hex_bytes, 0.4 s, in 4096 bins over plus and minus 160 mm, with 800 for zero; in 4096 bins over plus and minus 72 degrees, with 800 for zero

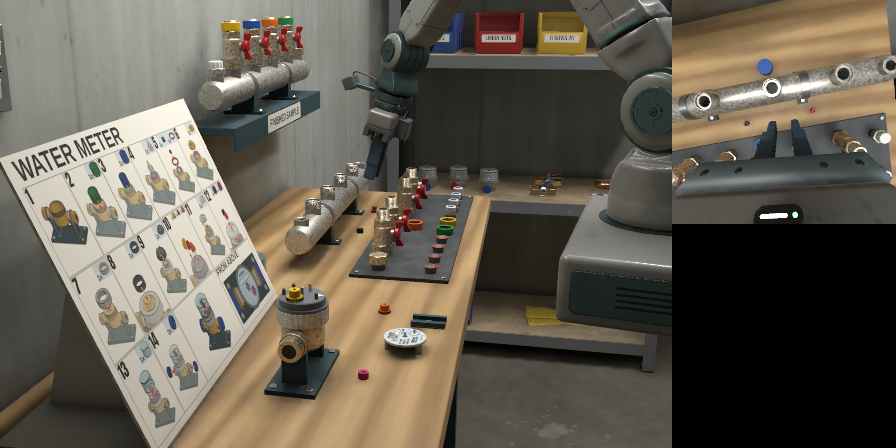R 65 310 1461, -25 96 9, 33 0 94, 20. Camera 401, 0 27 96, 100 1 0

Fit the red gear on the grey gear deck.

7FCA91A0382381A776D1E
